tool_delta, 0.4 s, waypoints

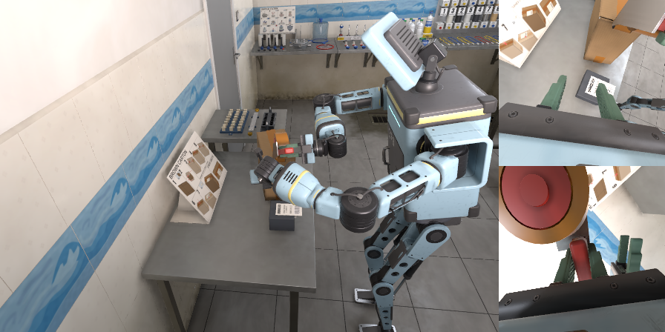R 86 667 1073, -98 14 13, 4 84 -54, 22. L 9 744 997, -5 72 69, 100 -1 9, 51. Base. Camera 1044, -4 56 83, 100 7 0

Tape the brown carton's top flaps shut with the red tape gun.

R509525502503500490478 L500501500500500500500 B500500500
